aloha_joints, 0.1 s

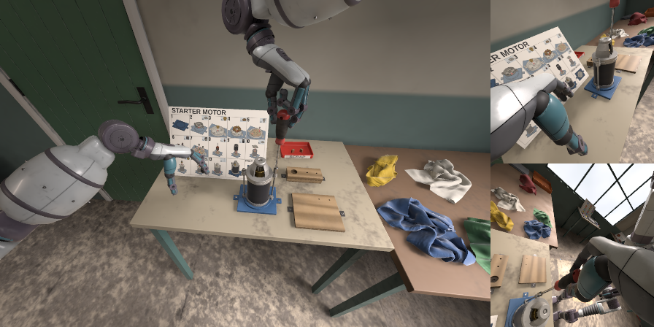R joints 153 10 -130 86 137 -110 172, 642 -51 367, -18 1 -98, -52 -85 8, 12, tips 16 37 153, 24 81 155, 9 56 78. L joints 49 56 -22 116 80 -70 5, 618 245 126, -18 -25 -95, -81 58 0, 111, tips 21 8 153, 34 -123 155, 9 -124 154. Torso joints 465. Base. Camera 206 9 609, 73 7 -69, 9 -100 0
[0.858, 0.981, -0.387, 2.018, 1.390, -1.230, 0.096, 0.93, 0.021, 0.008, 0.153, 0.034, -0.123, 0.155, 0.009, -0.124, 0.154, 2.665, 0.172, -2.263, 1.500, 2.399, -1.921, 3.006, 0.10, 0.016, 0.037, 0.153, 0.024, 0.081, 0.155, 0.009, 0.056, 0.078, 0.465, 0.000, 0.000, 0.000]

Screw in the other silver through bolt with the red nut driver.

[0.858, 0.982, -0.387, 2.016, 1.391, -1.230, 0.094, 0.93, 0.021, 0.007, 0.153, 0.033, -0.124, 0.155, 0.009, -0.124, 0.154, 2.662, 0.172, -2.265, 1.498, 2.401, -1.919, 3.010, 0.00, 0.026, 0.070, 0.141, 0.029, 0.049, 0.143, 0.009, 0.056, 0.078, 0.465, 0.000, 0.000, 0.000]
